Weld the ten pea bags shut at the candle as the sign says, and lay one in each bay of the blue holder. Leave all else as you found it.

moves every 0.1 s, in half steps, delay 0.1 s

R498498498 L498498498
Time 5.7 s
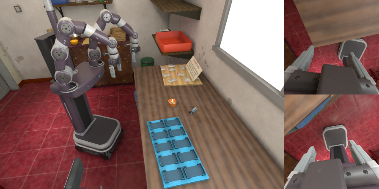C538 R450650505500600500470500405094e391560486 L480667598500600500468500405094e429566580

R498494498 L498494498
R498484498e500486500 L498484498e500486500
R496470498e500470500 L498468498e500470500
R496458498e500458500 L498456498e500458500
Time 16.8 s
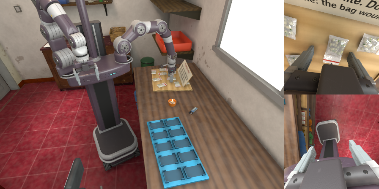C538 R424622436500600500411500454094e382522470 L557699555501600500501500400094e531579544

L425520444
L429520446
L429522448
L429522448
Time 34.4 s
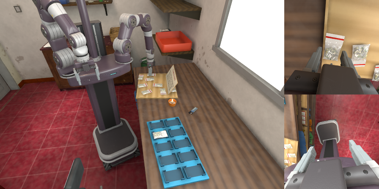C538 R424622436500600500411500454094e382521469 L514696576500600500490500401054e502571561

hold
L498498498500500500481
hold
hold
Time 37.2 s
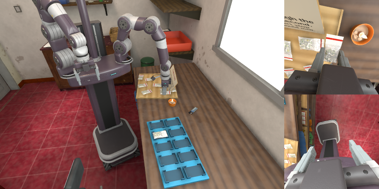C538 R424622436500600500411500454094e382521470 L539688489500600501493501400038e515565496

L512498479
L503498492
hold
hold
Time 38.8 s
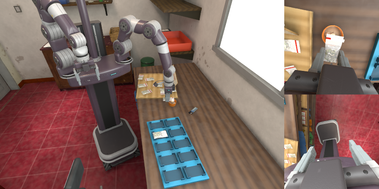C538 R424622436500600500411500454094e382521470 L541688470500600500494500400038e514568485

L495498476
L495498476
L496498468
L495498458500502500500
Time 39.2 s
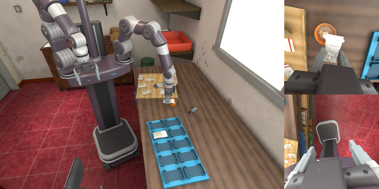C538 R424622436500600500411500454094e382521470 L541688465500600500494500400038e513569482

L491498439500504500500
L487498421498504500500
L483498407498504500500
L478498398498504500500
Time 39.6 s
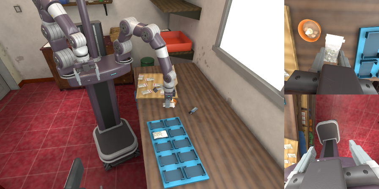C538 R424622436500600500411500454094e382521470 L540688452500600500492500400038e511571475

L473498392498506500500
L472498395498506500500
L469498393498506500500
L468498395
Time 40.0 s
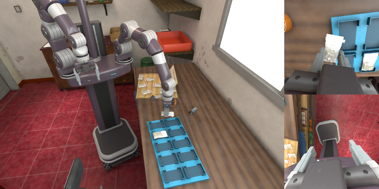C538 R424622436500600500411500454094e382521470 L535688431500600500488500401038e507576464

L469498407498504500500
L475498420498504500500
L481496440498504500500
L485498457
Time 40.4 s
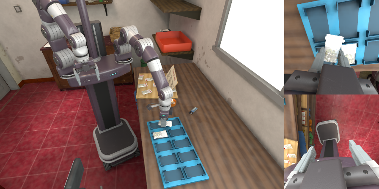C538 R424622436500600500411500454094e382521470 L529688411500600500485500401038e502583454

L492498481
L497498494
hold
hold
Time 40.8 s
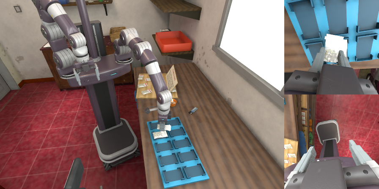C538 R424622436500600500411500454094e382521470 L527688405500600500484500401038e501586451

hold
B504497503
B512492507
B521485513
B529480518
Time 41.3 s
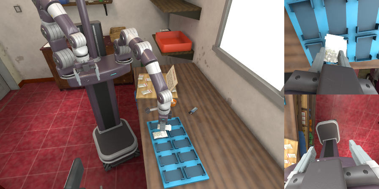C538 R425622435500600499412500453094e382521467 L528688405500600499485499401038e501586450

B536475523
B544471527
B549467531
B554464534
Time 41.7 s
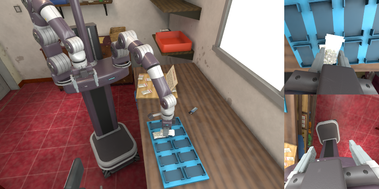C538 R427622417500600500415500448094e383521447 L532688394500600500491500400038e502586438

B556462536
B558462536
B560460537
B558461536
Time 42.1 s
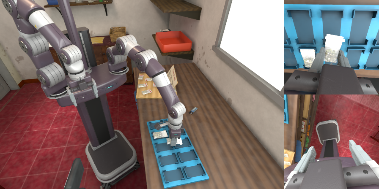C538 R433622391500600500420500439094e386521417 L540688378500600500501500400038e506586419

B554464534
B551466532
B546469529
B540473525
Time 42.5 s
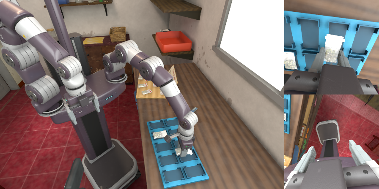C538 R442622364500600500427500432094e392521386 L549688363500600500512500401038e512586401

B533478521
B525483516
B517488511
hold
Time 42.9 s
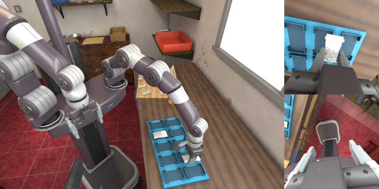C538 R449622349500600500431500427094e398521368 L556688354500600500518500402038e516585390

hold
hold
hold
hold
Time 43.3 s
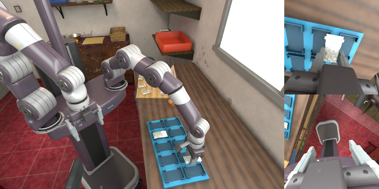C538 R450622348500600500432500427094e398521365 L557688354500600500519500402038e517585388

hold
hold
hold
hold
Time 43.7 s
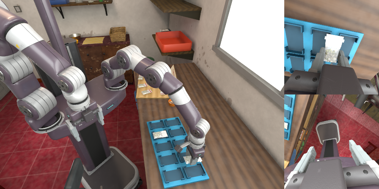C538 R450622347500600500432500427094e399521365 L557689354500600500519500402038e517586388

hold
hold
L500498486
L501498472
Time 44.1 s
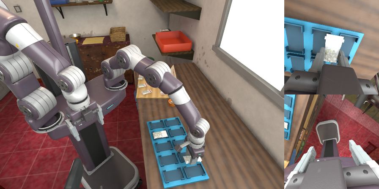C538 R450622348500600500432500427094e399521365 L557688354500600500519500402038e517586388

L501500460
L501502456500502500500
L500506464
L499510476
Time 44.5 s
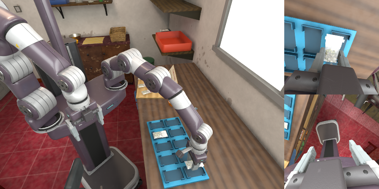C538 R450622348500600500432500427094e399521365 L558689346499600500518500402038e516591384

L499506488
hold
hold
hold
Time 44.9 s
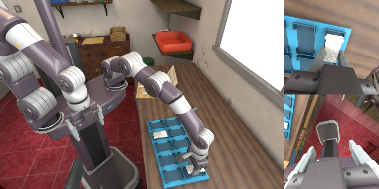C538 R450622348500600500432500427094e399521365 L558690343499600500518500402038e516594383

L500512502
L502526502
L500530502
L498522502500500498516
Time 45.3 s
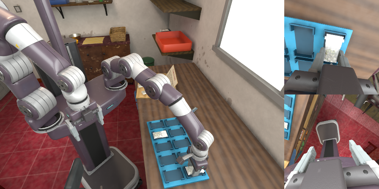C538 R450622348500600500432500427094e399521365 L558694343499600500518500402038e517597382

L498512502
hold
hold
L498494500
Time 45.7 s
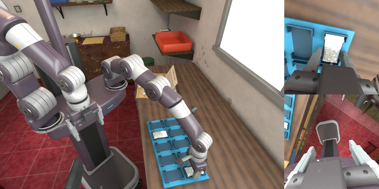C538 R450622348500600500432500427094e399521365 L558696343500600500518500402054e517599382

L498480500
L498466504
L491460527500496500500
L482464552500490500500
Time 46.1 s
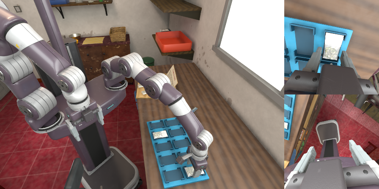C538 R450622348500600500432500427094e399521365 L558692344500600500518500402054e516596383

L473476582500486500500
L468488602500484500500
L465496615502482500500
L463498615502480502500
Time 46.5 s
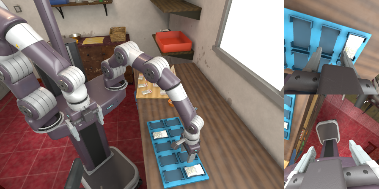C538 R450622348500600500432500427094e399521365 L553688361501600499528499404054e515581390

L463500615502480502500
L463500617502480502500
L463498617502480500500
L463498617502480500500
